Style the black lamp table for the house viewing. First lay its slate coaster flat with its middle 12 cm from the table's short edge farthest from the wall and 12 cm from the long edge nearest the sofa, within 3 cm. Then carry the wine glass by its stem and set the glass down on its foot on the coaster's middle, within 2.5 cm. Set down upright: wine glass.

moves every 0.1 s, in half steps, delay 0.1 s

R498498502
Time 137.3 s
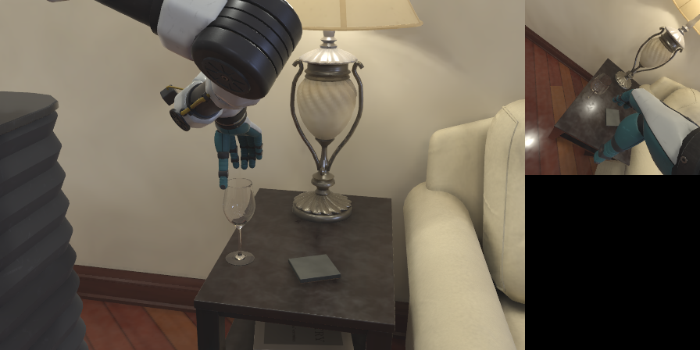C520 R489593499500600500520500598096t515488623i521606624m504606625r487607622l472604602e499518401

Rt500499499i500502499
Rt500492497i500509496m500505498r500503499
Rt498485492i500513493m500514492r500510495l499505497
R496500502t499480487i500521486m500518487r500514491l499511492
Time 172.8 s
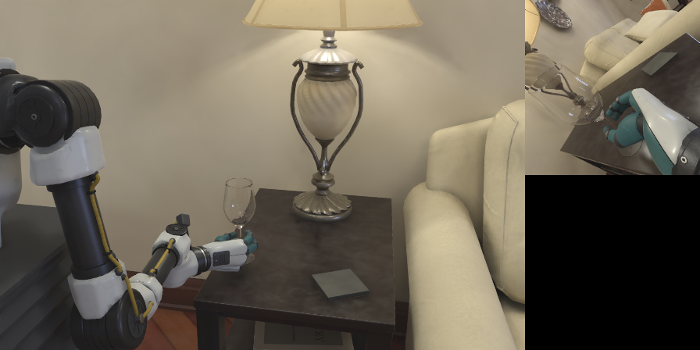C520 R489652549520512597598500480014t516534623i523562625m506563624r490540564l479540558e443630430

Rt499499502i500498501m500497501r500500502l500499502
Rt500502501i500496501
Rt500503500i500496500m500496500
Rt500505500i500494500m500495500
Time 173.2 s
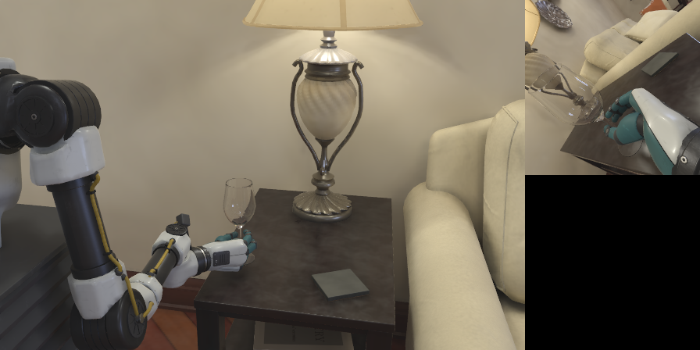C520 R489652549520512597598500480010t515534625i524559626m506559625r490540566l478539560e443630430

Rt500505500i500494500
Rt500499500i500494500m500496500
Rt500503499i500497499m500499500
Rt501509497i499496498m500497498r500500499l501501498
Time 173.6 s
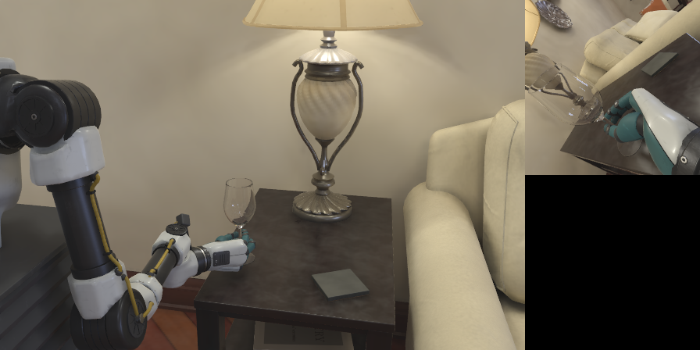C520 R489652549520512597598500480005t515535625i524555626m506556625r490540566l478539560e443630430

Rt501516495i498495497m500496497r500500497
Rt502516494i498493497m500495497l501501497
Rr500500497
Ri499492497m500494498r500500497l501500498
Rt501514495r500500497l500500498
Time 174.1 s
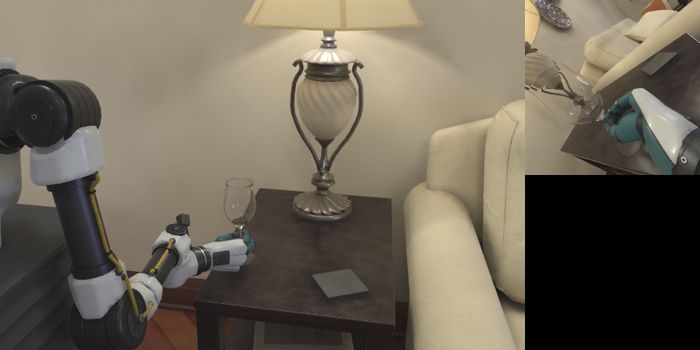C520 R489652549520512597598500480003t515538624i524555626m506556625r490540563l479540557e443630430

Rr500500497l500500498
hold
R500488498m499494497r500501497l500501498
R500480498
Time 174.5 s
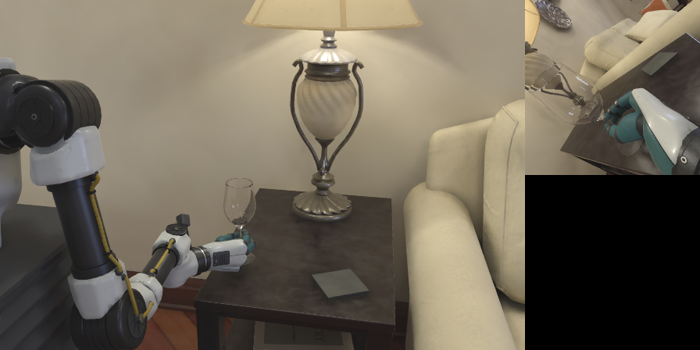C520 R489652549520512597598500480003t515538624i524555626m507556625r490540559l479540554e443630430

R502470496
R507466493t502514496r499501498l500501498
R522468485
R538476477
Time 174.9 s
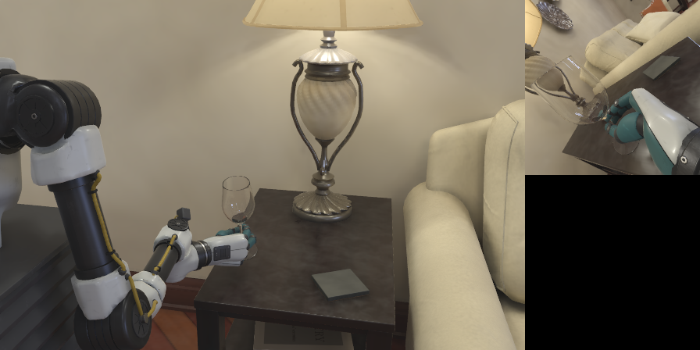C520 R491647548520512597598500480002t514538624i524554625m506556625r490541557l478541552e448628428

R551486470t503514495r500502499
R560492465
R566496462
R568496460
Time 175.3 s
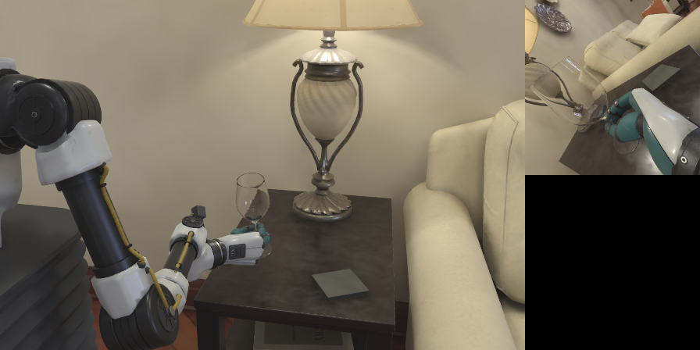C520 R502645541520512597598500480002t515538624i524554625m506556625r490543556l478542551e463622422

R568496460
R570496460
R568496462
R568494462
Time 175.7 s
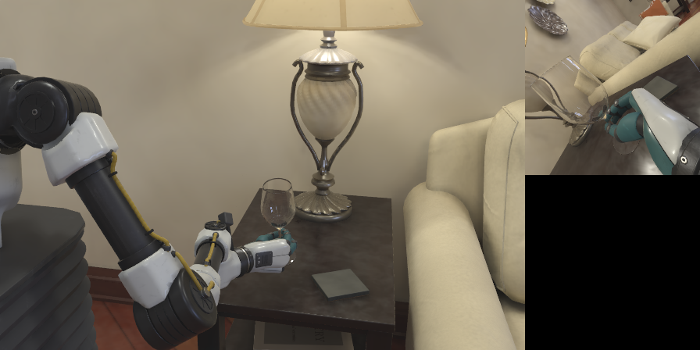C520 R517645533520512597598500480002t515538624i524554625m506556625r490543556l478542551e476612417

R570496460
R570496460
R566496460
R560496465
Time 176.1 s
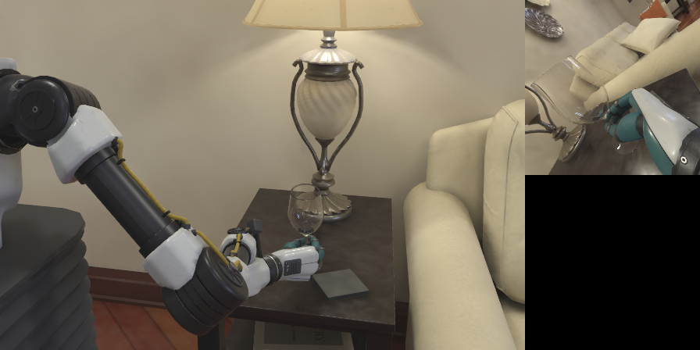C520 R532645525520512597598500480002t515538624i524554625m506556625r490543556l478542551e486602414

R555496467
R549496472
R539498475
R528502481
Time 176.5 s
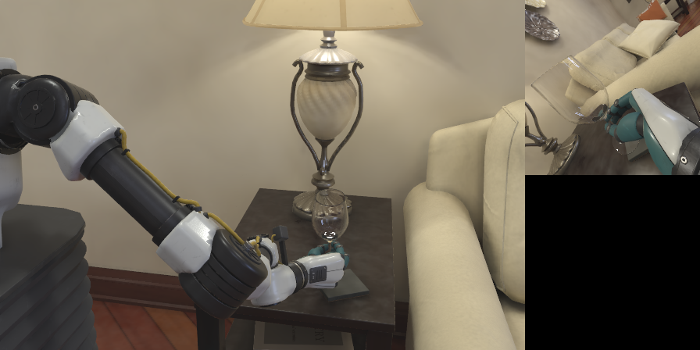C520 R544645519520512597598500480002t515538624i524554625m506556625r490543556l478542551e491597414

R517506488
R507508495
R500504500
R498500498t503513495m500492496
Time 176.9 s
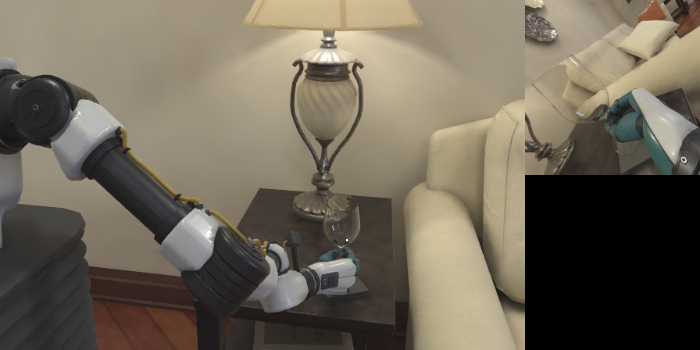C520 R547648517520512597598500480002t515538624i524554625m506556625r490543556l478542551e490598414

hold
hold
hold
R498498502
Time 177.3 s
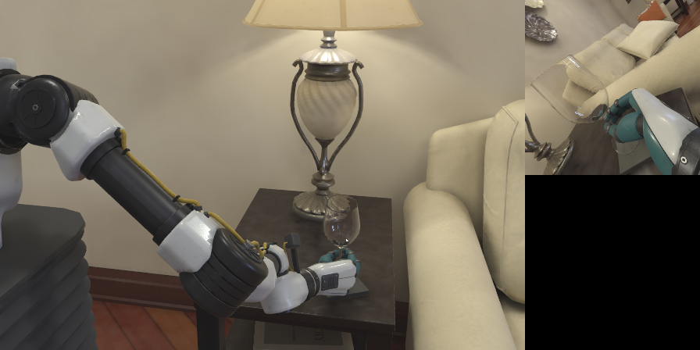C520 R547648517520512597598500480002t516538624i524554625m507556625r490543556l478542551e490598414

R501498506
R501500508
R499500508
R499500508
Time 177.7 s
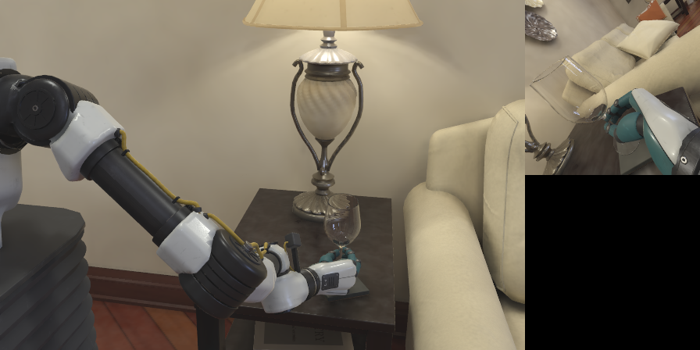C520 R547648518520512597598500480002t516538624i524554625m507556625r490543556l478542551e489600415

R501502506
R501500506
R498500504
hold
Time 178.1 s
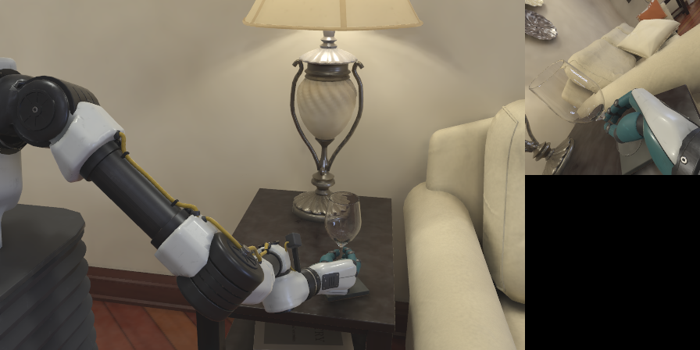C520 R548649520520512597598500480002t516538624i524555625m507555624r490543556l478542551e488601417

hold
hold
R498498500
Rt501510497i498495498m499495498
R498498500t500504499i499498499m500498499
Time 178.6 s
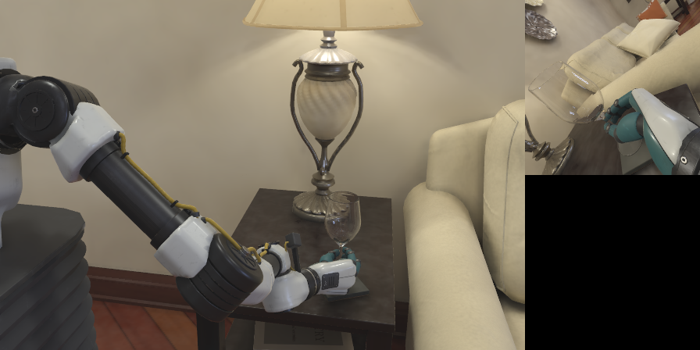C520 R548649520520512597598500480002t516538624i524555625m507556624r490543556l478542551e488602417

Rt500499500i500501500m500501500
Rt500497500i501503500m500503500
Rt500495500i500505500m500505500
Rt499492499i500509499m500508500r500498504l500499501
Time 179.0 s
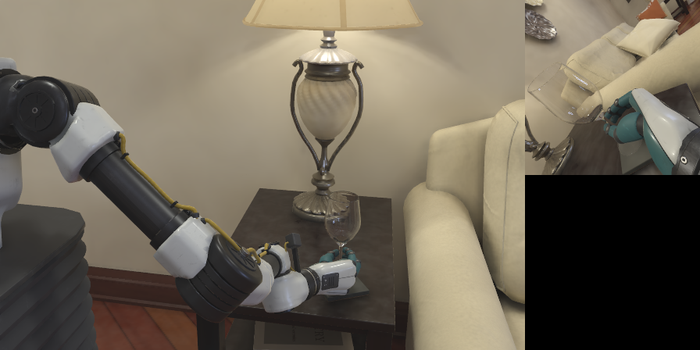C520 R548650520520512597598500480007t516535624i525557626m507558625r490543556l478542551e488602417

Rt499495500i499506500m500506501l501498505
Rr500498507l500499504
Rt500494500i500506500m499506500r500500504l500499503
R498496496t500485500i500515500m499515500r500500504l500500502
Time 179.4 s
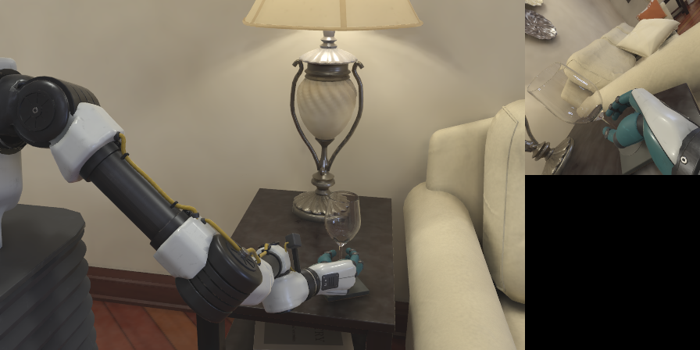C520 R548650520520512597598500480020t515529624i524565625m507565625r490541562l478540555e488602417

R497496490r500500502
R496496482r500500502l500500502
R493494475r500500502
R489488461l500500502
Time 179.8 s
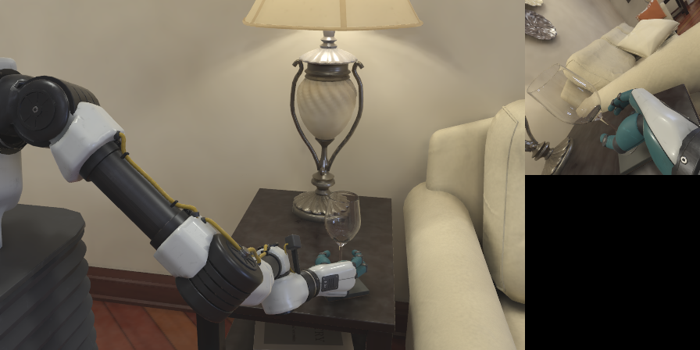C520 R547650517520512597598500480049t515515624i524579625m506579625r490541565l478540558e489600415

R487484445r500499501l501500501
R486478431l501500501
R483476425
R483478427l500499501
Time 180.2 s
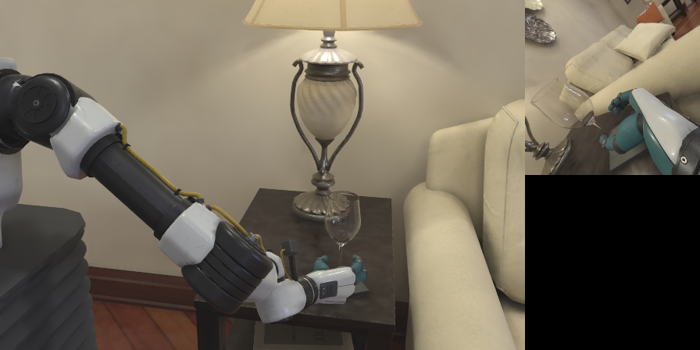C520 R545647505520513597598500480050t515514624i524579625m506579625r490540566l479540559e494587407

R484480435
R488484451
R492486467
R496490484
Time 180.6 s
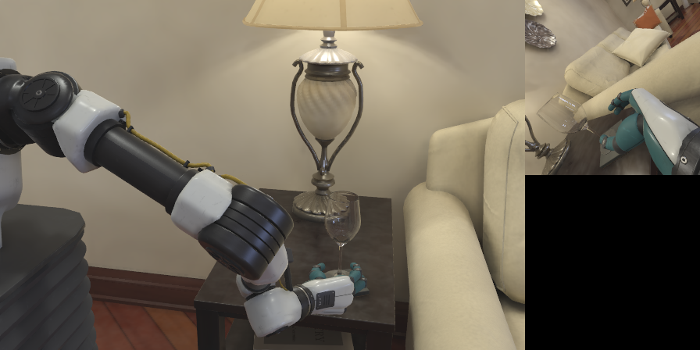C520 R542644493520513597598500480050t515514624i524579625m506580625r490540566l478539560e499575406

hold
hold
hold
hold
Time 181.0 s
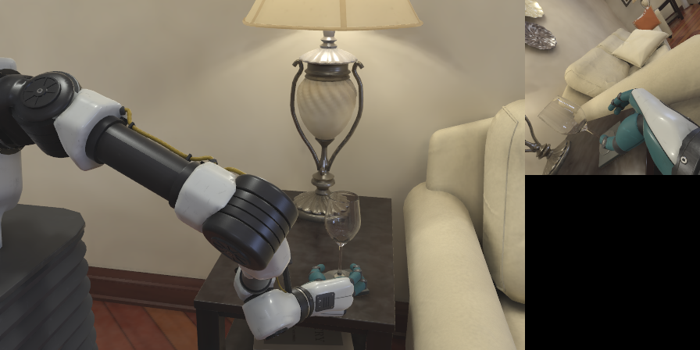C520 R542643492520512597598500480050t515514624i524579625m506580625r490540566l478539560e499575406

hold
hold
hold
hold
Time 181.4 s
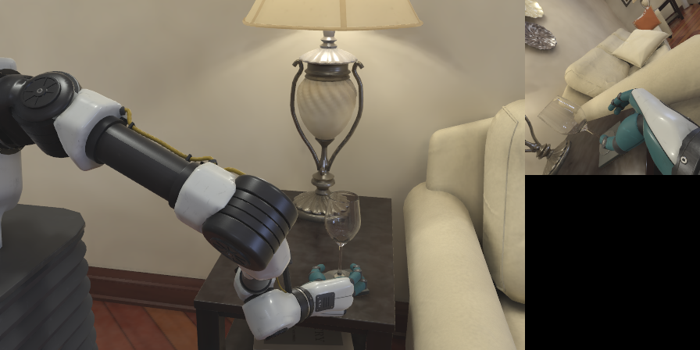C520 R542643492520512597598500480050t515514624i524579625m506580625r490540566l478539560e499575406

hold
hold
hold
hold
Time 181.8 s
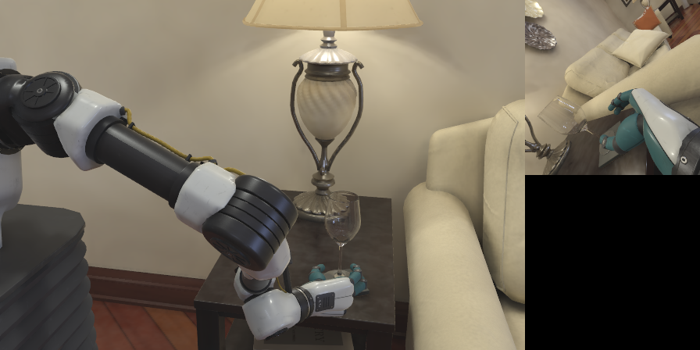C520 R542643492520512597598500480050t515514624i524579625m506580625r490540566l478539560e499575406

done
